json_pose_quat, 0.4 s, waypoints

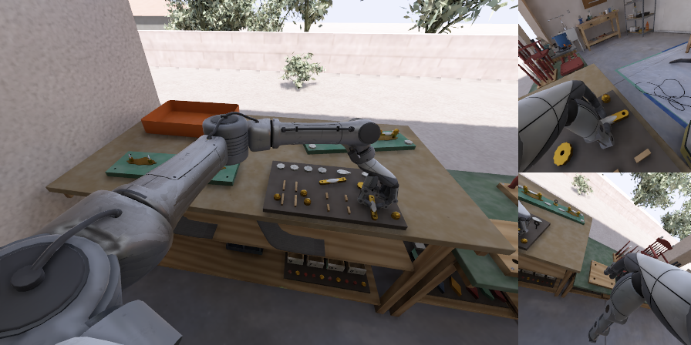R 501 -452 254, 0 0 -100, 100 0 0, 104, tips 9 -10 133, 25 112 135, 7 113 135, -11 113 131. L 654 -50 22, -29 -6 -96, -23 97 0, 3, tips 17 -36 122, 19 -63 123, 7 -47 72, -11 -44 64. Base. Head 29 39. Camera 129 40 484, 68 38 -63, 49 -87 0
{"right": {"position": [0.501, -0.452, 0.254], "rotation": [0.001, -0.707, -0.707, 0.000], "gripper": 0.104, "thumb": [0.009, -0.010, 0.133], "index": [0.025, 0.112, 0.135], "middle": [0.007, 0.113, 0.135], "ring": [-0.011, 0.113, 0.131]}, "left": {"position": [0.654, -0.050, 0.022], "rotation": [0.148, 0.113, -0.982, 0.015], "gripper": 0.003, "thumb": [0.017, -0.036, 0.122], "index": [0.019, -0.063, 0.123], "middle": [0.007, -0.047, 0.072], "ring": [-0.011, -0.044, 0.064]}, "base": [0.000, 0.000, 0.000], "head": [0.513, 0.674]}

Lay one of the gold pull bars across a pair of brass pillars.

{"left": {"position": [0.654, -0.050, 0.040], "gripper": 0.000, "thumb": [0.017, -0.042, 0.120], "index": [0.020, -0.058, 0.121], "middle": [0.007, -0.048, 0.073]}, "head": [0.511, 0.675]}
